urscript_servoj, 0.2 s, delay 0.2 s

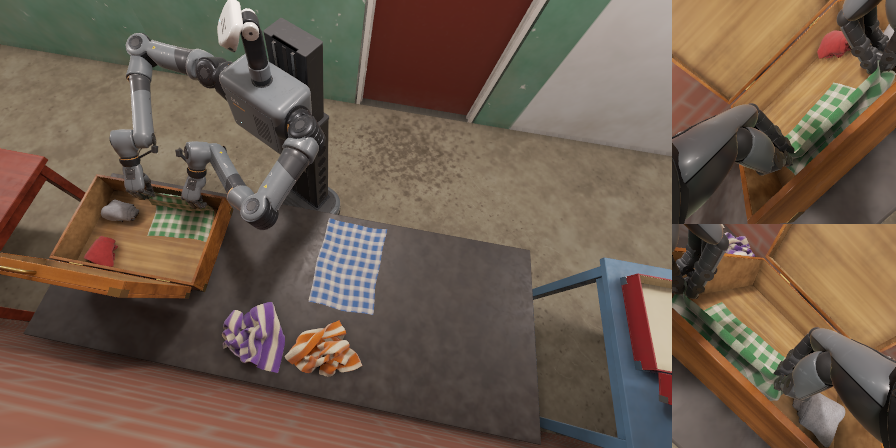R joints 37 88 -53 125 72 -39 15, 530 -237 886, 0 0 -100, 79 62 0, 0, tips 17 39 124, 24 51 125, 6 50 125, -13 47 121. L joints 77 29 -89 122 44 -102 128, 436 -67 886, -1 -1 -100, -95 -31 1, 0, tips 14 -40 124, 24 -52 125, 6 -51 125, -13 -48 121. Torso joints 619. Base. Camera 565 682 1999, -32 -22 -92, -62 79 3
servoj([0.6449, 1.5276, -0.9164, 2.1823, 1.2517, -0.6756, 0.2607]) # right
rq_move(255) # right
set_thumb([0.017, 0.039, 0.124]) # right
set_index([0.024, 0.051, 0.125]) # right
set_middle([0.006, 0.050, 0.125]) # right
set_ring([-0.013, 0.047, 0.121]) # right
servoj([1.3432, 0.5016, -1.5513, 2.1315, 0.7621, -1.7803, 2.2348]) # left
rq_move(255) # left
set_thumb([0.014, -0.040, 0.124]) # left
set_index([0.024, -0.052, 0.125]) # left
set_middle([0.006, -0.051, 0.125]) # left
set_ring([-0.013, -0.048, 0.121]) # left
set_torso([0.619])
set_base([0.000, 0.000, 0.0000])

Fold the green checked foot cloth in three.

servoj([0.7684, 1.3808, -0.9518, 2.0723, 1.3144, -0.9000, 0.2376]) # right
set_thumb([0.023, 0.079, 0.100]) # right
set_index([0.022, 0.025, 0.111]) # right
set_middle([0.006, 0.038, 0.118]) # right
set_ring([-0.013, 0.048, 0.121]) # right
servoj([1.2934, 0.5821, -1.4802, 2.1252, 0.8465, -1.6825, 2.1462]) # left
set_thumb([0.023, -0.083, 0.099]) # left
set_index([0.022, -0.025, 0.111]) # left
set_middle([0.006, -0.038, 0.117]) # left
set_base([0.000, 0.000, 0.0006])
